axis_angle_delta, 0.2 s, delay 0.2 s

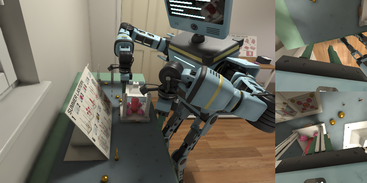R 451 -139 1000, 0 0 -100, -37 -93 0, 20. L 483 279 1093, 0 0 -100, -76 -65 0, 47. Base. Camera 827 648 1514, -45 -73 -51, -88 47 8

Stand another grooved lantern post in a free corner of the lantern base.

right position: 0.0 0.0 -0.6; gripper: 0.9
left position: 0.0 0.0 0.0
